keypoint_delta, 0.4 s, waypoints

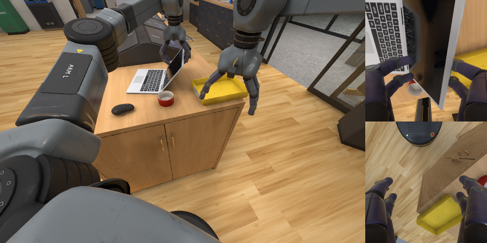R 159 301 379, 0 100 0, -88 0 47, 151, tips 22 -87 176, 22 87 176, -22 87 176, -22 -87 176. L -40 336 765, 0 100 1, 100 0 -3, 60, tips 22 41 166, 22 -39 165, -22 -39 165, -22 40 166. Camera 484, 0 74 67, 100 0 0

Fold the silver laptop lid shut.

R499500500500499500500500500 L442466502495501501504501500t500498500i500500500m500500500r500499500
